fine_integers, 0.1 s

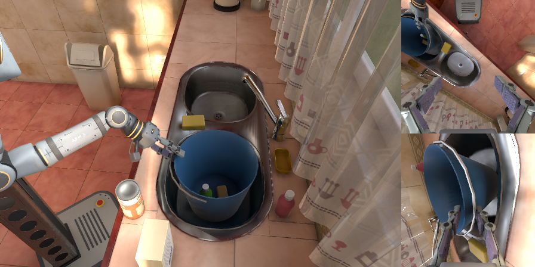R 417 -351 980, 54 -50 -68, -43 53 -73, 32. L 607 -19 1423, 0 0 -100, 0 100 0, 106. Camera 146 -854 1708, 40 54 -74, 80 -60 0
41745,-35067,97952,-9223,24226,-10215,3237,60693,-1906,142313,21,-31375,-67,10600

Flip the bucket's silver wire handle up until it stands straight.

41887,-35181,99511,-9206,24563,-10034,2383,60662,-1880,142320,21,-31370,-72,10600
